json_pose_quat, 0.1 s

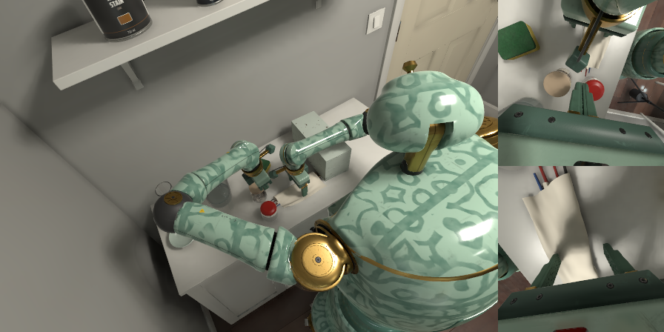R 441 15 15, 2 -5 -100, 100 -7 3, 80. L 449 150 132, 0 -18 -98, -100 6 -1, 0. Base. Camera -72 360 936, 61 -20 -77, -52 -84 -19
{"right": {"position": [0.441, 0.015, 0.015], "rotation": [0.027, 0.730, 0.682, -0.010], "gripper": 0.080}, "left": {"position": [0.449, 0.150, 0.132], "rotation": [0.064, 0.683, -0.724, 0.066], "gripper": 0.000}, "base": [0.000, 0.000, 0.000]}

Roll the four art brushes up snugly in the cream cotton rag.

{"right": {"position": [0.432, 0.016, 0.012], "rotation": [0.030, 0.730, 0.683, -0.009]}, "left": {"gripper": 0.005}}
